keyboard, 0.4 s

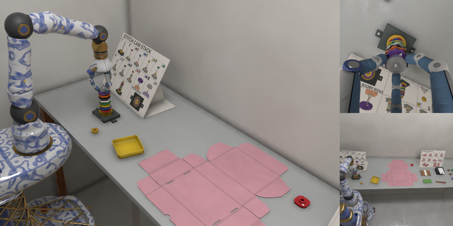R -284 789 1436, 0 100 0, -60 0 80, 38, tips 0 -27 147, 23 14 147, -23 13 147. Base. Camera 1719, 1 54 84, 100 -2 0

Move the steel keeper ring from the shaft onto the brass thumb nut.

> x18 thumb 0 4 -2 index -5 -3 -2 middle 6 -3 -3
